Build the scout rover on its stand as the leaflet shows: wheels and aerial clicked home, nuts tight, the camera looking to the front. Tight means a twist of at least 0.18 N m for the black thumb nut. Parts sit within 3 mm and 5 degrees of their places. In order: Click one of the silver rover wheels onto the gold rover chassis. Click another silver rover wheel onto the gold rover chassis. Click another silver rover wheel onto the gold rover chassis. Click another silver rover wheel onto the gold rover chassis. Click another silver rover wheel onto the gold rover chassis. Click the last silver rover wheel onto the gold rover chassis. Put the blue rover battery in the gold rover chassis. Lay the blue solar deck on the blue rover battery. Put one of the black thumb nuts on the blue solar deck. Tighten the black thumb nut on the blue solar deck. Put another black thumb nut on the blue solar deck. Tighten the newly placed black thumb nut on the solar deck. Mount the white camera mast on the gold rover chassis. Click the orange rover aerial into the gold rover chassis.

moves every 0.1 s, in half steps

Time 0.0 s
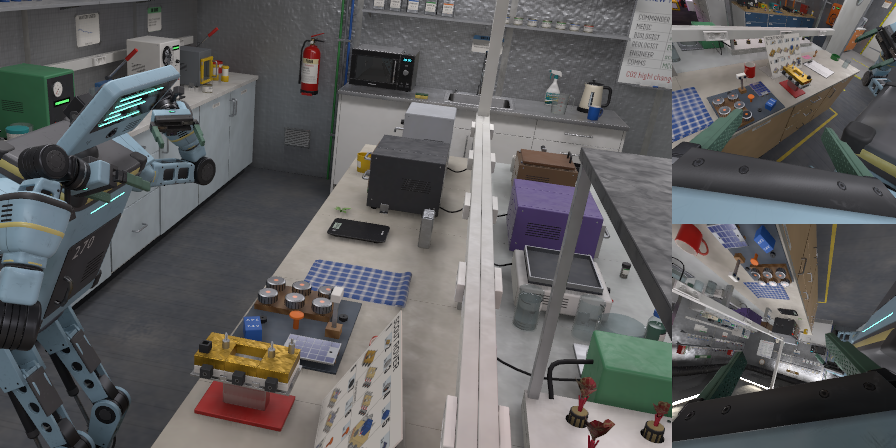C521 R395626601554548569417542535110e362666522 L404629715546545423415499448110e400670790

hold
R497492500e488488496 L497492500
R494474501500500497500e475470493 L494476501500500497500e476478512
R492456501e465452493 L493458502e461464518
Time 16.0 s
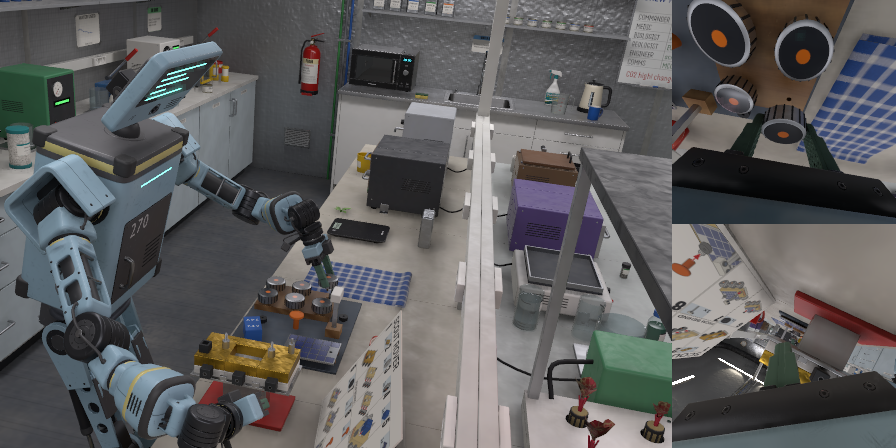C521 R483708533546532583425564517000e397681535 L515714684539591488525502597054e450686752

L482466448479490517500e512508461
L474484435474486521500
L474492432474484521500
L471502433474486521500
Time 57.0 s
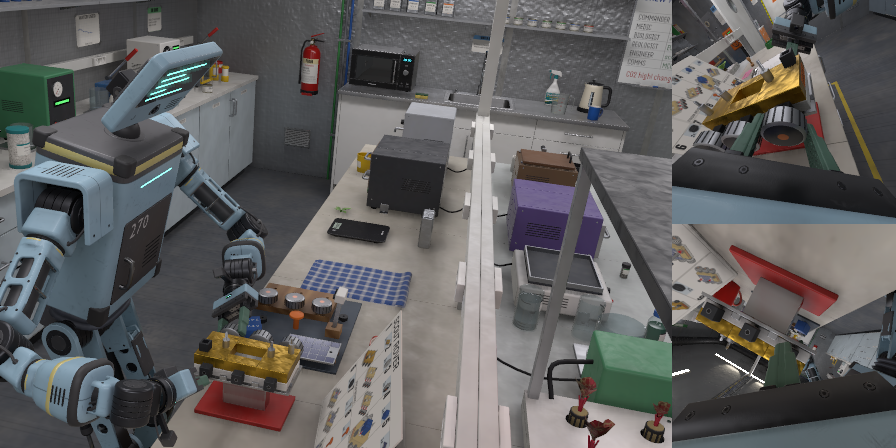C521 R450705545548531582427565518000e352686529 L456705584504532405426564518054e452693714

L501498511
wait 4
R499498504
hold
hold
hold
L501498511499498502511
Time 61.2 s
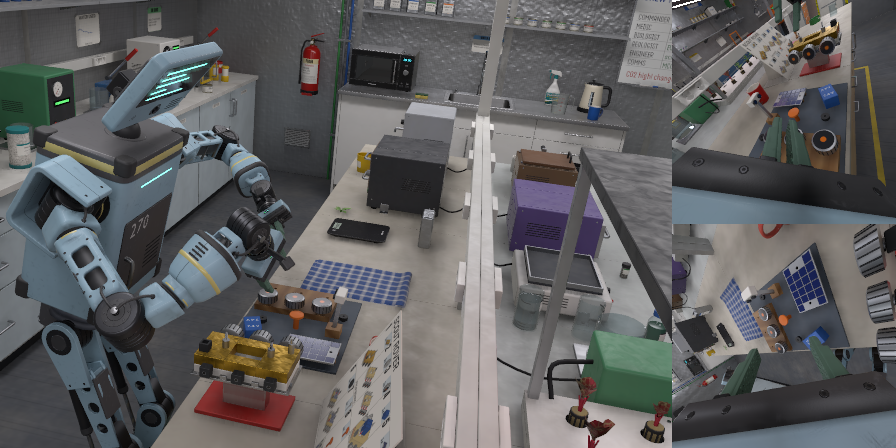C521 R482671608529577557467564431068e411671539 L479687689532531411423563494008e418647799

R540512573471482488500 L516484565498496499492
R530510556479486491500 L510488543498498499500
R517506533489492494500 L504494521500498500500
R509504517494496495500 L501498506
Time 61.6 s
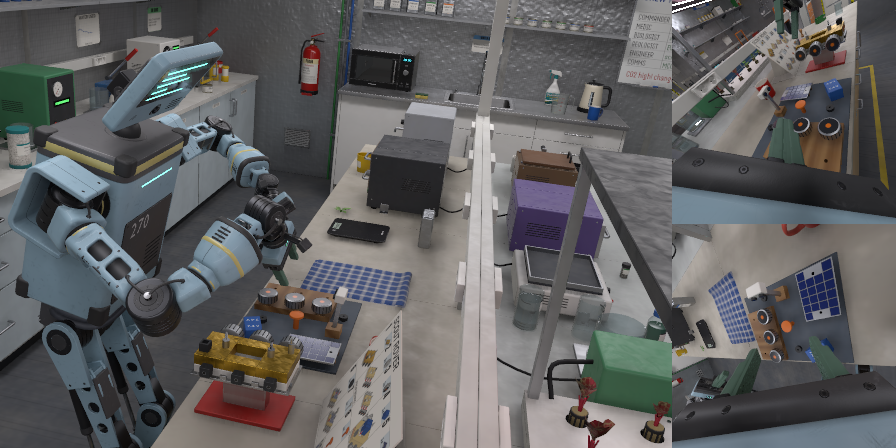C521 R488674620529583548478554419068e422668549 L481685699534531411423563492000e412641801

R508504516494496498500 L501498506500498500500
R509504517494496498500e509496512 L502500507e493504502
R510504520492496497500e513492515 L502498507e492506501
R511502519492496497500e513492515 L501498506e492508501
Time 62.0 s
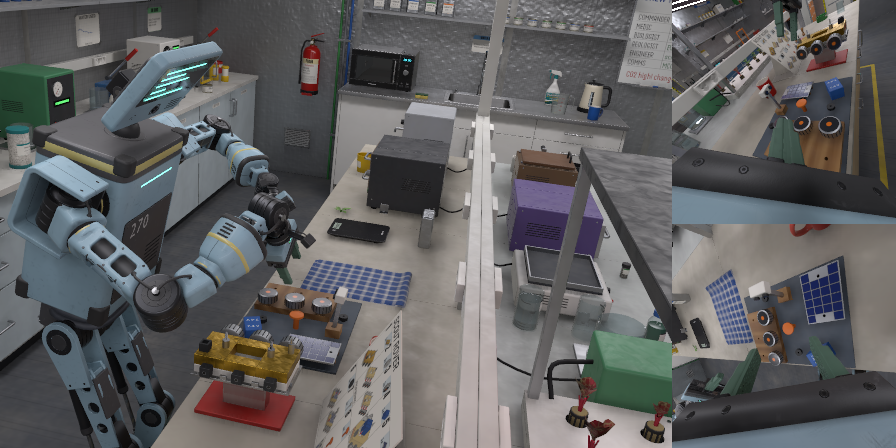C521 R490674624530584545482551416068e425666552 L481685700535531412423563492000e411641801

R511504519494496498500 L500498507
R511504521492494497500 L501496508497498500500
R523514543485490493500 L503498510
R538524569476484489500 L503500510
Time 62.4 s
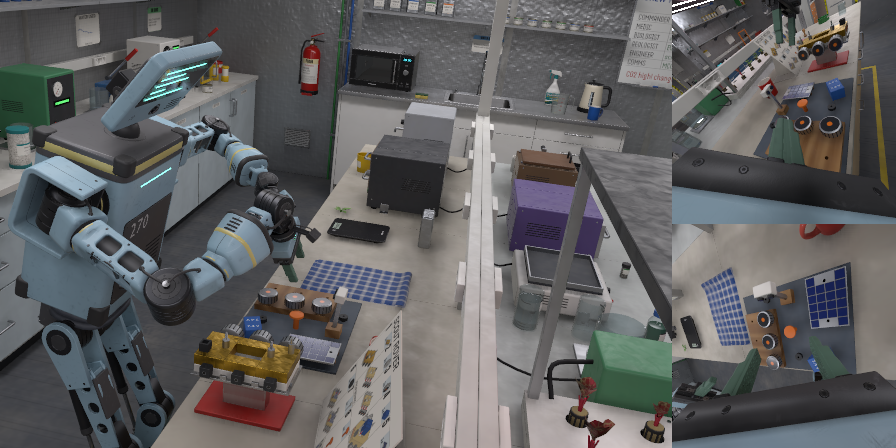C521 R493676630530587540487545411068e430665558 L481684701536531412423563491000e410641802

R547536584471480485500 L501500508
R548544585468480486500 L501500506
R544554581470480487500
R542562577473480487500
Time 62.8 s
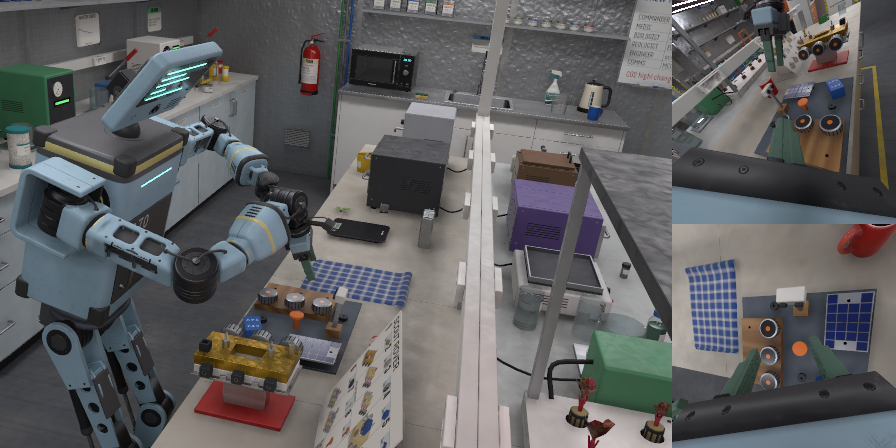C521 R503685648534591524504524403068e439661577 L482684703536531412423563491000e409641802

R541572572474482488500
R537578566477484487500
R531578559479486489500e505504579
R525570547482488491500
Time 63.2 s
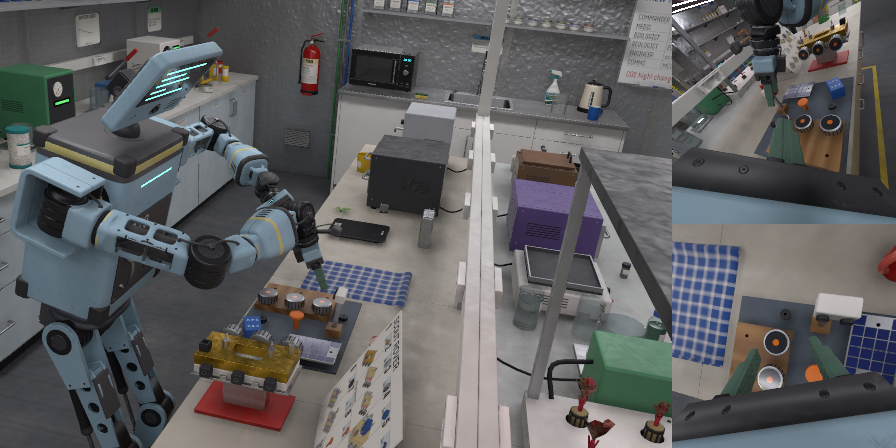C521 R511702662539591512517506402068e441662595 L482684703536531412423563491000e409641802

R518554529489492494500
R509544514495496496500
R504528505
R500518503
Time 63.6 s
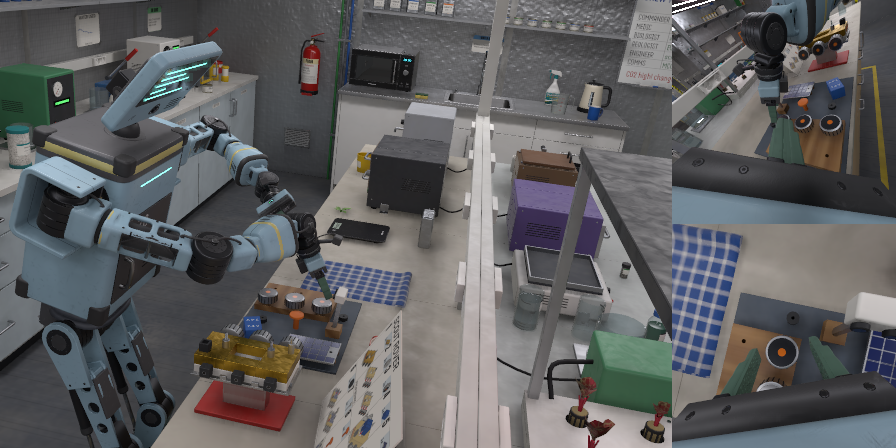C521 R514711667542590509521499402068e440664603 L482684703536531412423563491000e409641802

hold
hold
hold
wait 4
R501502498
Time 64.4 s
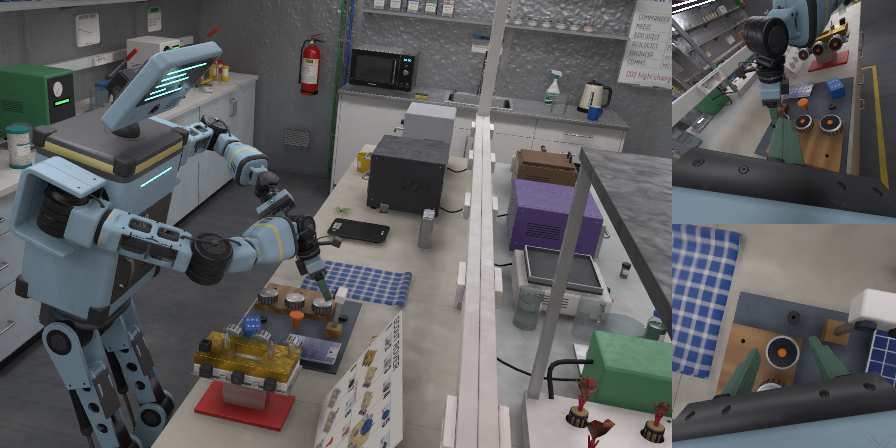C521 R514712667542590509521500402068e440664603 L482684703536531412423563491000e409641802

hold
hold
hold
R498514503
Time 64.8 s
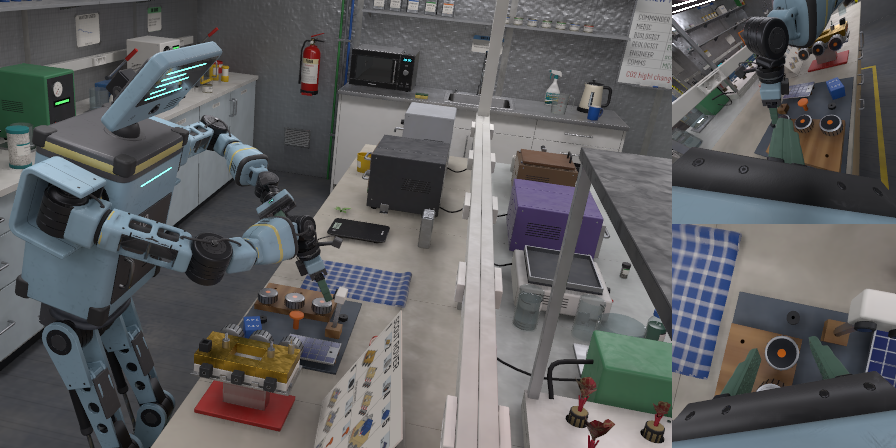C521 R514712667542590509521500402068e440664603 L482684703536531412423563491000e409641802

R494528508499498502500
R493540510
R495542506
R497540500
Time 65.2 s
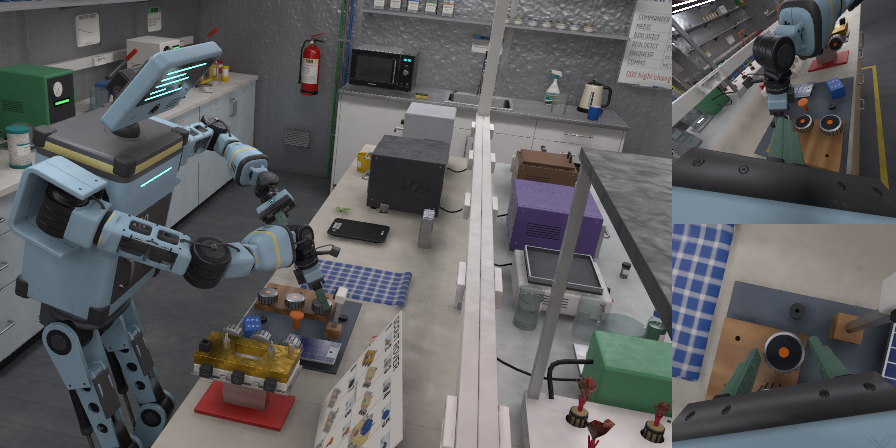C521 R513721668541591509522499402068e439668605 L482684703536531412423563491000e409641802

R500530500
R500518500
hold
hold
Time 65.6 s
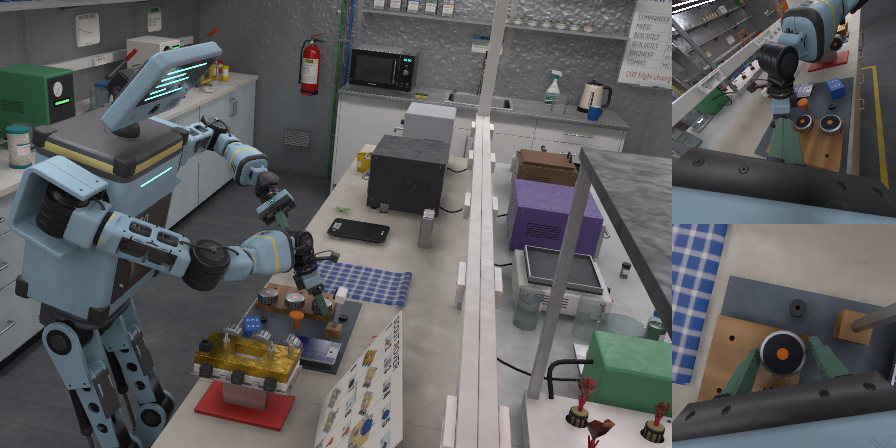C521 R513724668541591509522499402068e438670606 L482684703536531412423563491000e409641802

R500498500502500501476
hold
R500500500
hold
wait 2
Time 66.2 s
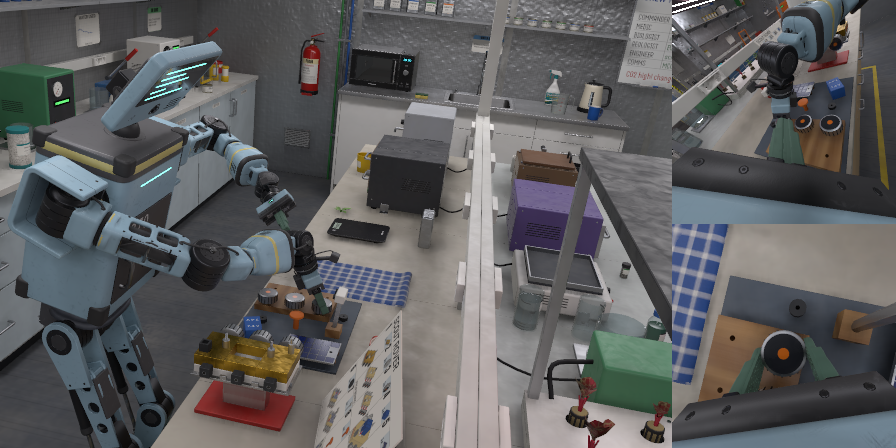C521 R513724668541591509522500402054e438670606 L482684703536531412423563491000e409641802

R500482500
R500462500
R501444498e513470487
R499436492502502501500
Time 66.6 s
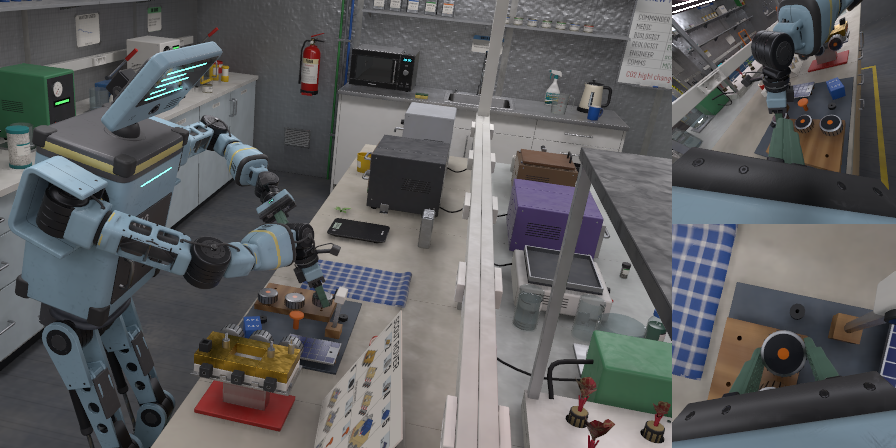C521 R512717668541591510522500402054e439667604 L482684703536531412423563491000e409641802

R493426470509506504500
R487422447517510508500
R482428428521514511500
R480434421524518511500 L501502496
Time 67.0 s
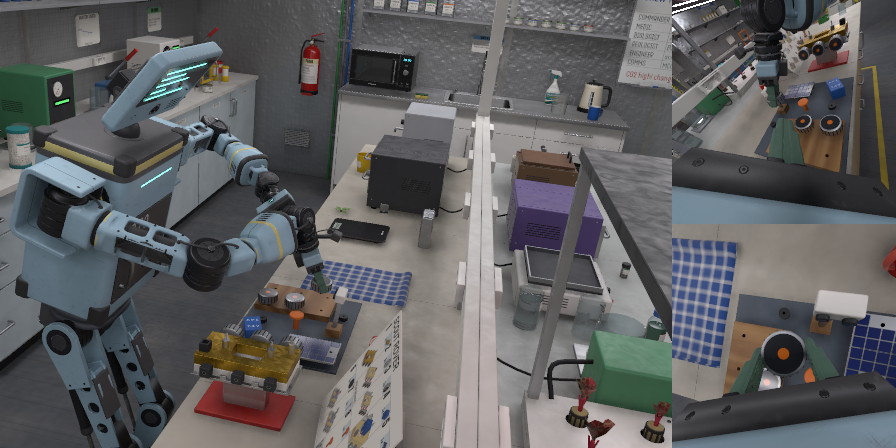C521 R510701658537591516515511402054e440663590 L482684703536531412423563491000e409641802

R480436417526518512500 L503504482
R479436416526518512500e481494410 L505508464500504500500
R480438414526518512500 L507514438500506500500
R480442411527518513500 L510518417503508500500
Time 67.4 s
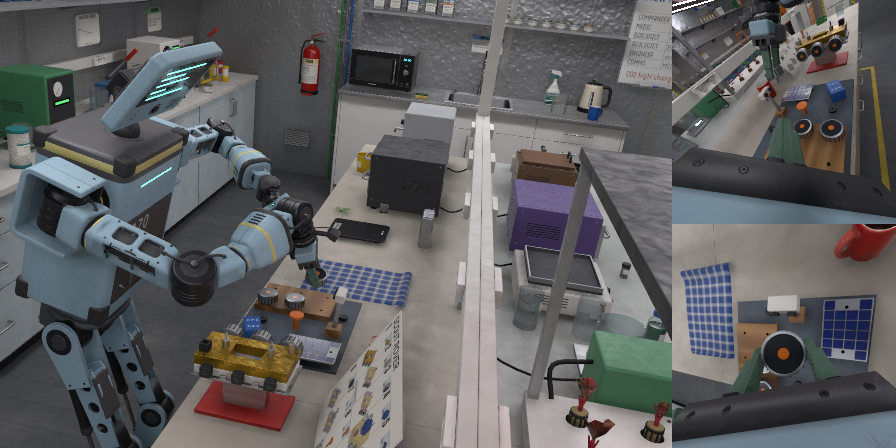C521 R505687640533590529501530405054e436662571 L483686695534531411423563493000e416643799

R478448410529518515500 L513520404503508500500e587528458
R478452407527520513500 L513522397500508500500e593532448
R478458407529520512500 L513524394499510502500e595526439
R478464407530520513500 L515520395500510500500e593516430
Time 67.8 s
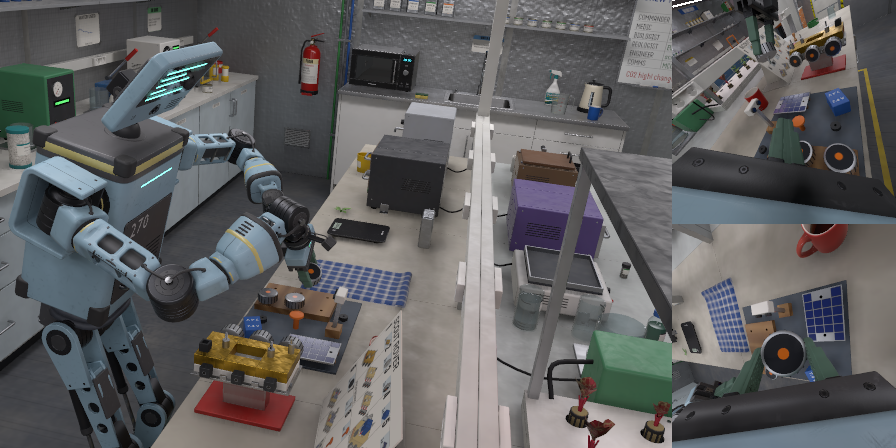C521 R501676620529585543484549414054e428664555 L485691673527531409422563498000e436649789

R479466406530520513500 L515518395501508498500e590508422
R477476405529520515500 L513522394502508501500
R477482405529520515500 L515522395500510500500
R477486405530520513500 L515522395500510500500
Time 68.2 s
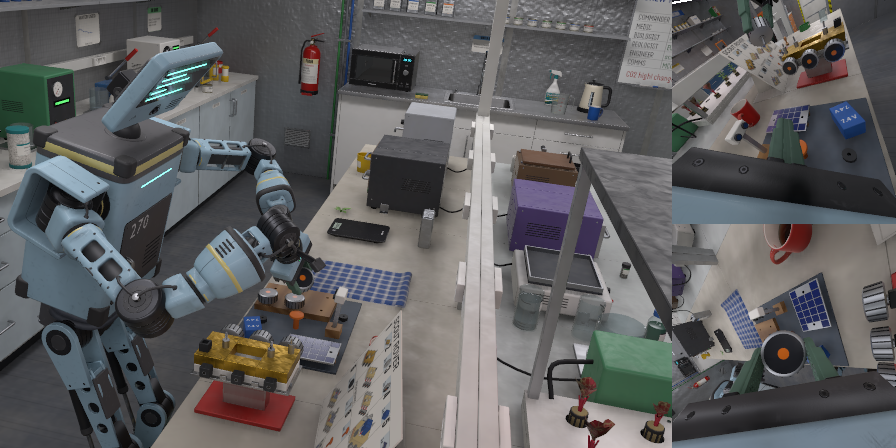C521 R496670600529577557467564431054e417666543 L488695650521531407423563504000e454652771

R479490406529518512500 L513522397500508500500
R480494404529520512500 L513522397501508498500
R480496404529520515500 L513522397501508498500
R479498403529520515500 L515522395500510500500
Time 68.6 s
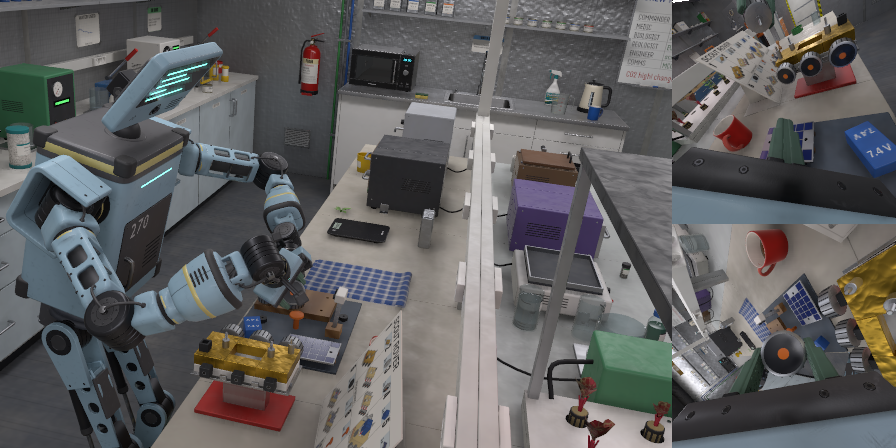C521 R491668579531566569451573452054e406669534 L491700627514531406423564509000e465656750

R477498405529520512500e452498471 L515520395500510500500
R480500404529520512500e455498473 L515522395500508500500
R480506404530520513500 L513520394500508500500e503542394
R479522403529520515500 L511526397502508501500
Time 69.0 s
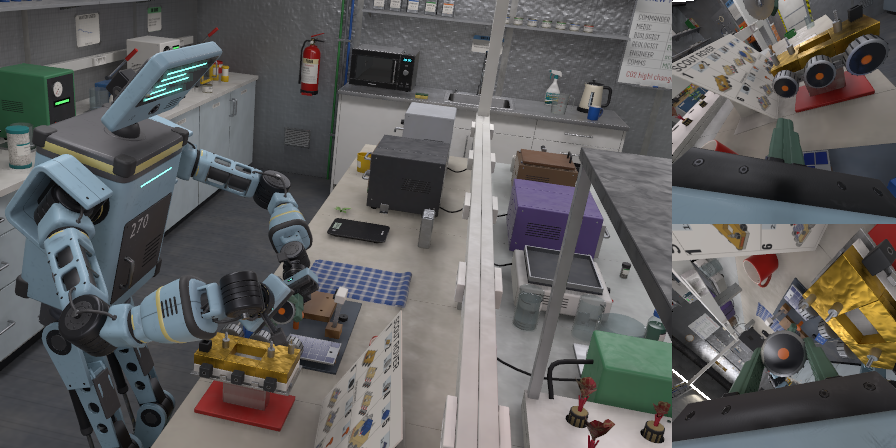C521 R487669558536552577439576477054e397669529 L494704604507531405424563515000e467665728

R480530404527520513500 L509514409501508498500
R481546410526518512500 L504510422
R482562421524516511500 L498508443500502500500
R485574428521514511500 L496502462
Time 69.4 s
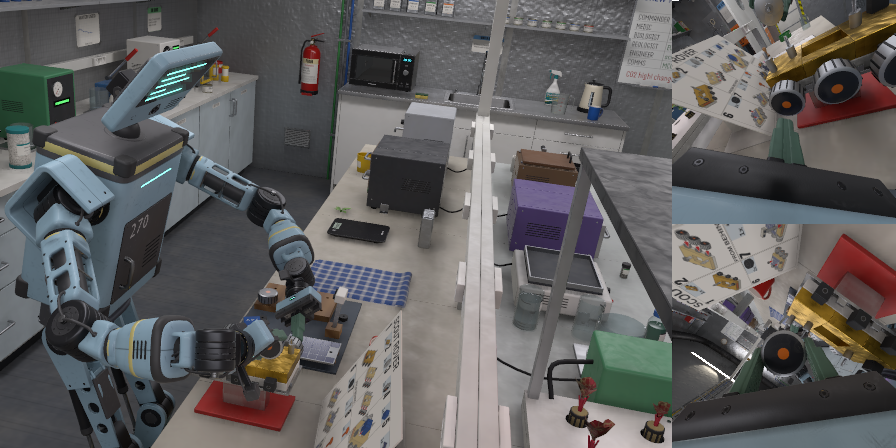C521 R483678538542540582430572501054e392671527 L495707587503531405425563518000e465670709

R486584439518512509500 L496500479
R489590451515512507500 L499500489
R493586470511510506500 L499500494
R497574488508506506500
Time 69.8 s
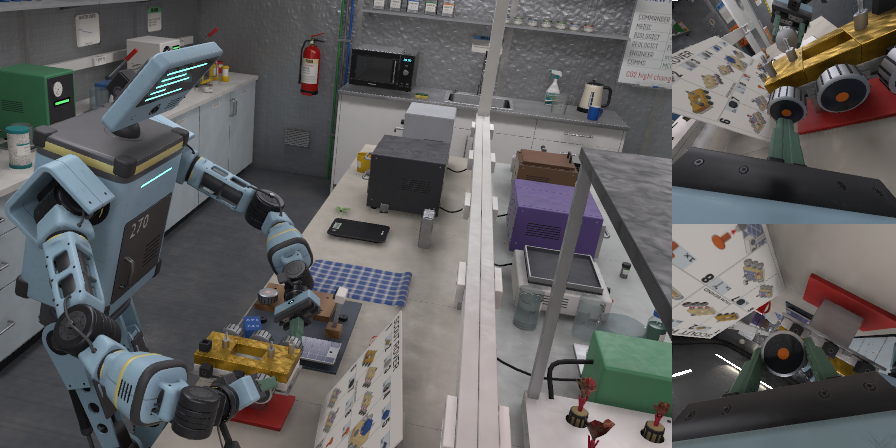C521 R481697527547532582427567515054e395675530 L494707584503531405425563518000e464671706

R504548508505504504500
R506522522
R506506522
R502502514
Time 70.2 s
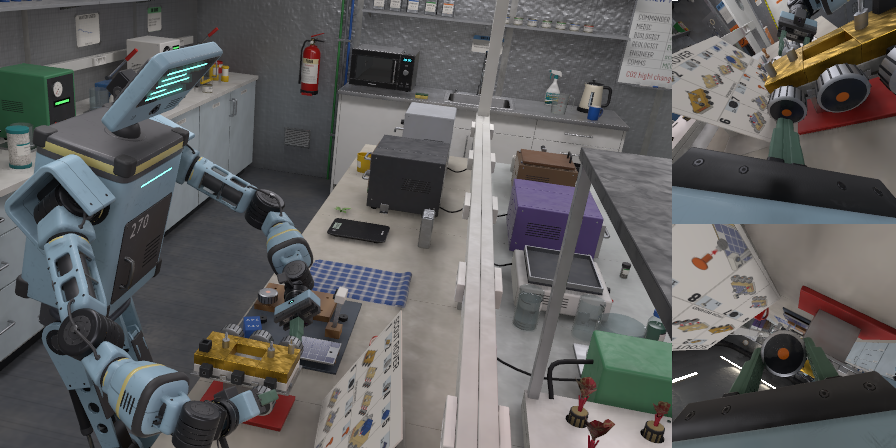C521 R482703530548531582427565518054e395678532 L494707584504531405425563518000e464671706

R502500507 L500500500
hold
hold
hold
hold
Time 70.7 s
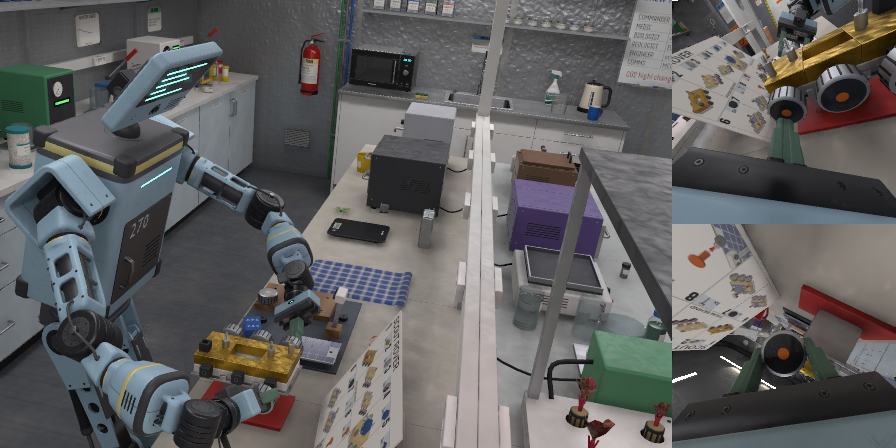C521 R482703531548531582427566518054e395678532 L494707584504531405425563518000e464671706

R501502508
R503502515
R502502517501500498500
R503500515
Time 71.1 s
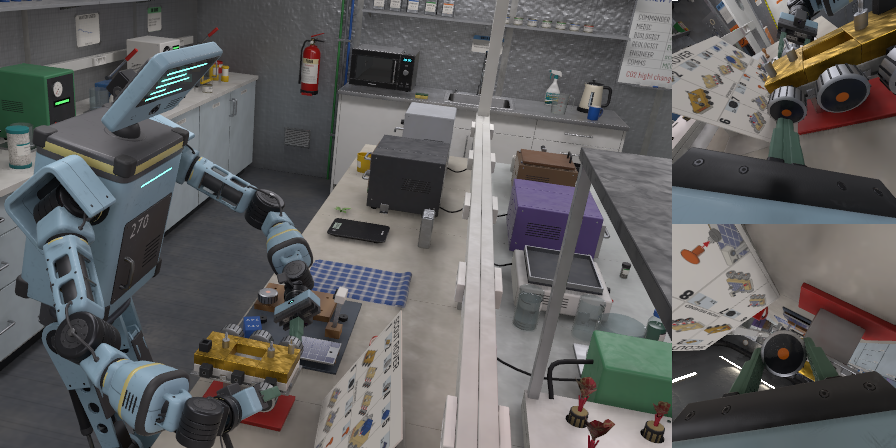C521 R483704533548531582427566518054e393680533 L494707584504531405425563518000e464670706

R503500515 L499500494
R506498515 L499500489
R505500514 L495502486501500498500
R503500515 L495502486
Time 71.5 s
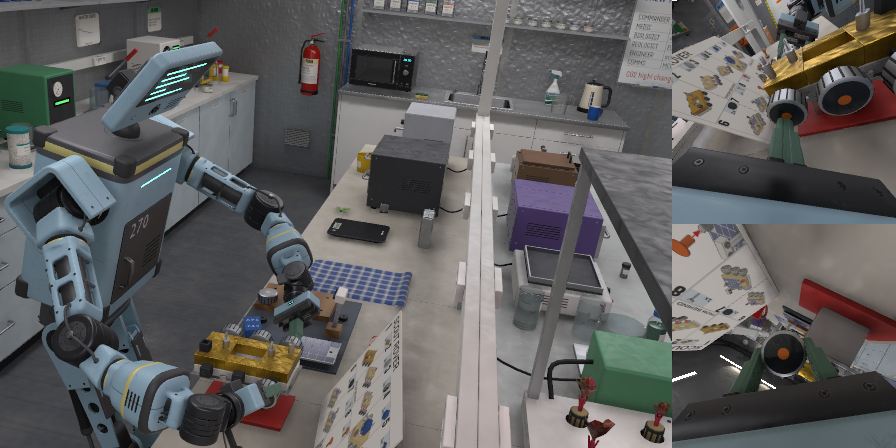C521 R484704536548530582427566518054e392682533 L494707582504531405425564518000e464670704

R505500516 L497502485
R507502518 L498502483
R508502519 L494502478498500499500
R511504526 L491500473
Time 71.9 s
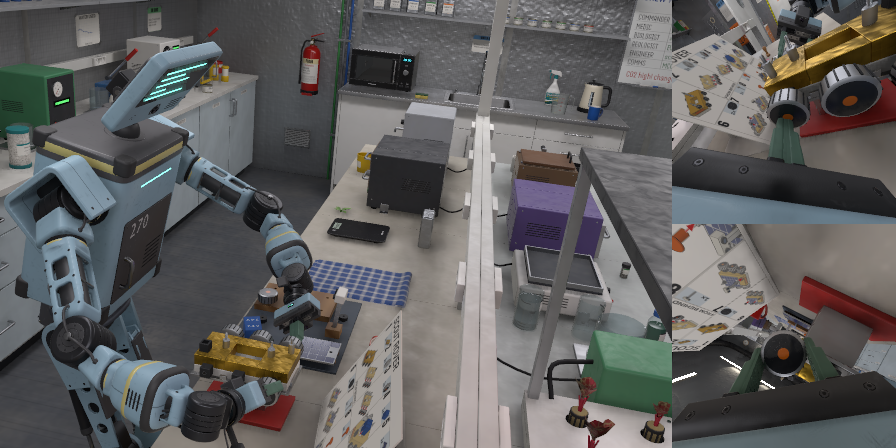C521 R484704538548531582427566519054e391682533 L495708580505532405425564517000e463671702

R513504530 L486500469
R513506533e502504504 L481498465
R514506534e504504505
R513506533
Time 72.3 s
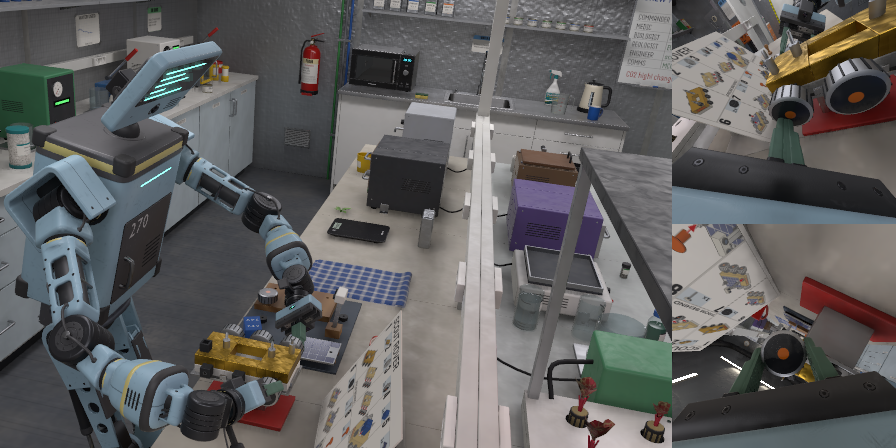C521 R484704538549531581427566519054e391682533 L496708580507532405426565517000e463671701

R509504524 L475494476
R505502516 L478490486
R503502510 L484492495
R500500503 L489494504
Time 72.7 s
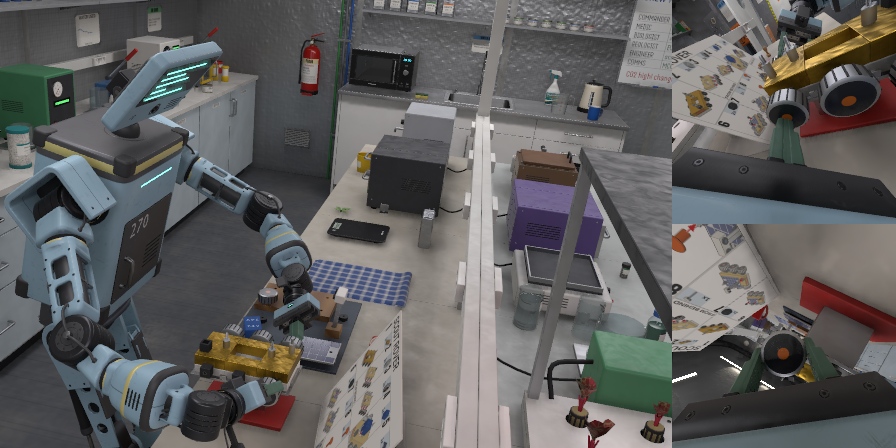C521 R484704538549531582427566519054e391682533 L494707581505531405426564517000e463671703

R500500500 L496496509
R498500496 L503500512
R496500495 L503500510
R496500495 L502500507
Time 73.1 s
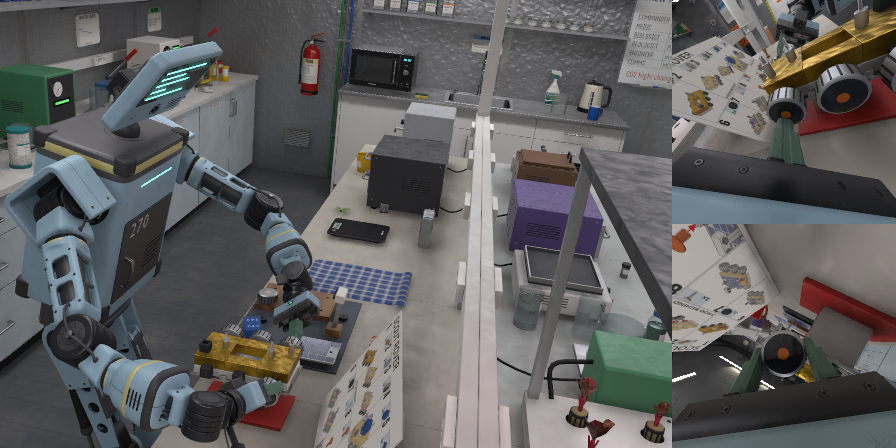C521 R484704538548531582427566518054e391682533 L494707583504531405425564518000e464671705

R496500495 L500500503
hold
hold
R496500495502498501500
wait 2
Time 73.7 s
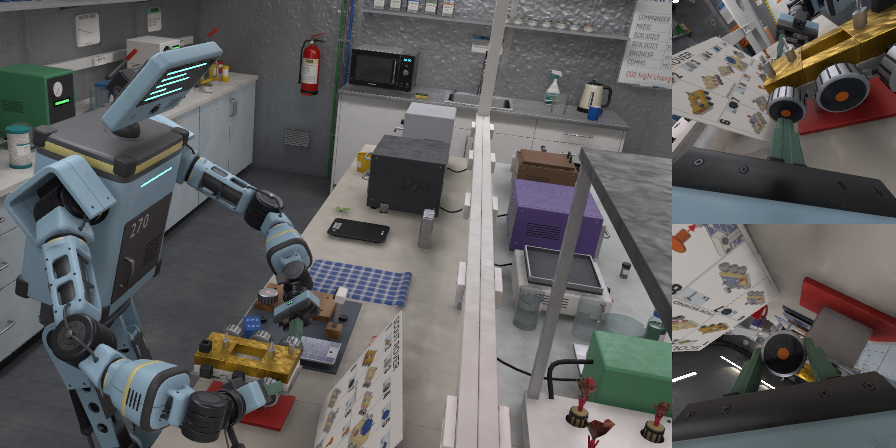C521 R484704538548531582427566518054e392682533 L494707583504531405425564518000e464671706

R496500495502498501511
hold
hold
hold
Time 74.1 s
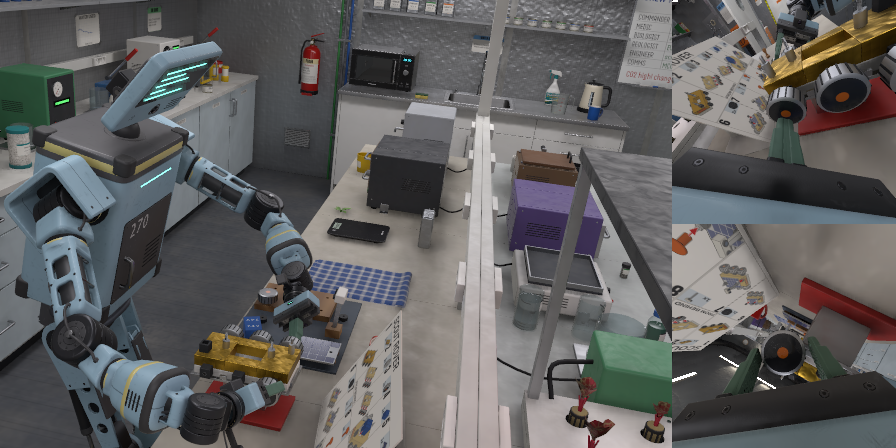C521 R484704537548530582427566518065e392681533 L494707583504531405425564518000e464671706

R500500500 L502500504
R495500484 L503498520
R490494470498500499504 L502498540500498500500
R485468481495496496500 L498492562500496500500
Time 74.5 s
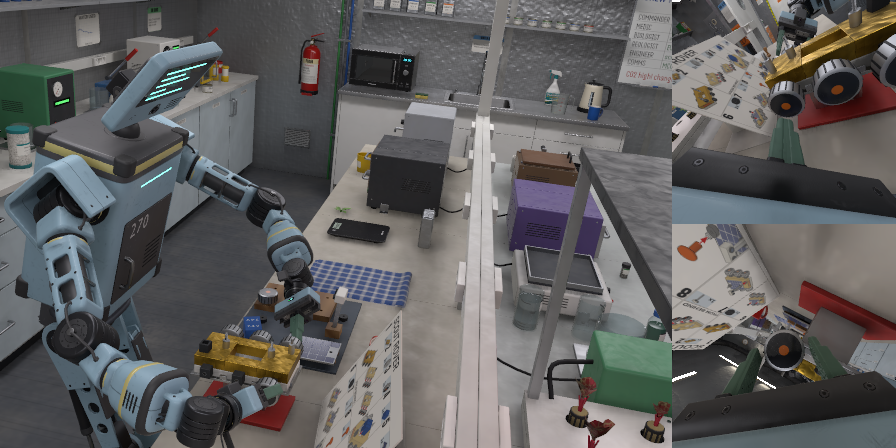C521 R483703533548531582427566518069e393680532 L494707589505531405425564517000e465670710

R478442506489492494500 L492486582500494500500
R474424533486488492500 L490480598500492500500
R476416555483486489500 L487480606502492501500
R479420570481484488500 L487480606502492501500
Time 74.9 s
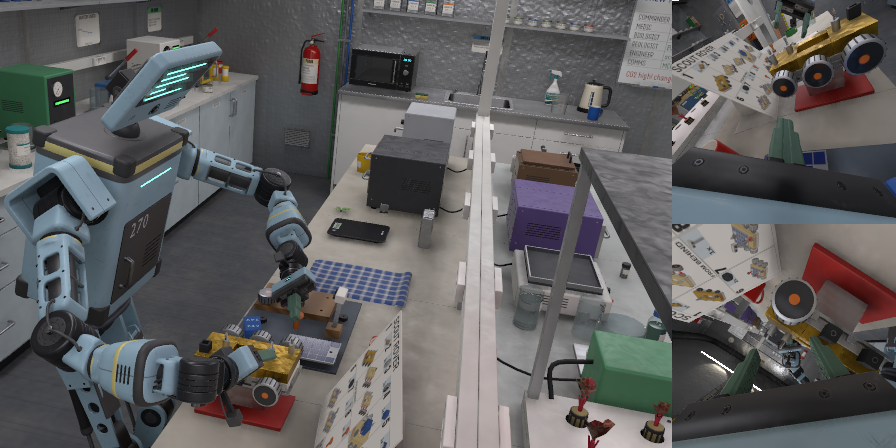C521 R477686542542537582431572503069e385678528 L492702610511532406424564513000e468662731

R482426577481482485500 L487480606500490500500
R484438583479478484500 L487480606499490502500
R485446589475478483500e497482490 L487478606499492502500
R488460591475478483500 L488478604500492500500
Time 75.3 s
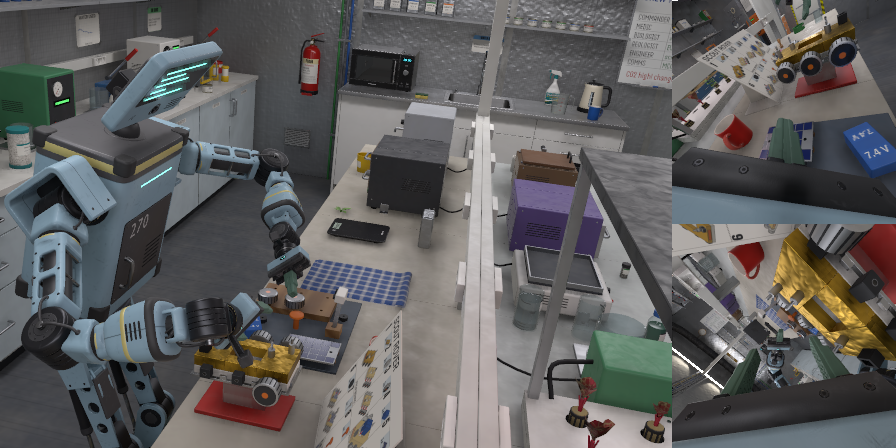C521 R473673560535547581441578480069e382675525 L490698633518531407423564507000e464653752

R492474590475478483500 L488478604500492500500
R496486590475476483500 L487480603500492500500
R498494592475476483500 L487480606500492500500
R499502590475478483500 L487480606500492500500
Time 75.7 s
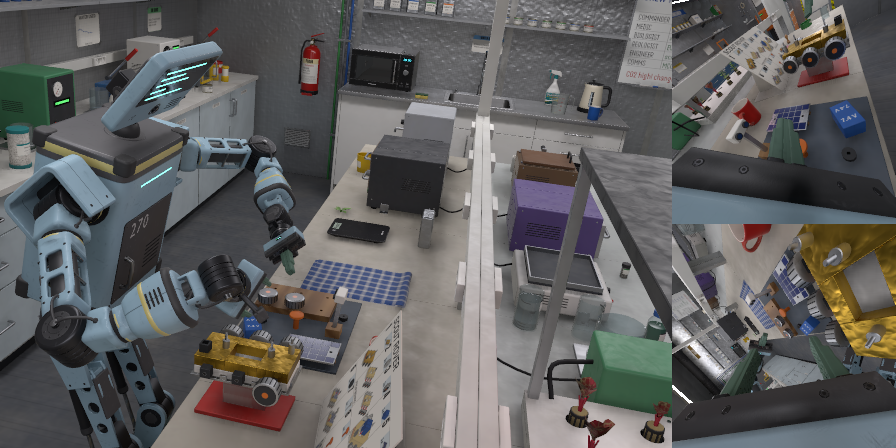C521 R472671580528559576456578456069e387674527 L487694656524531408423564502000e453648773

R502508590473478482500 L487480606500490500500
R502510590473478482500 L485480605500490500500
R504512591475478483500 L487478603500492500500
R505514589474478485500 L487478606500492500500
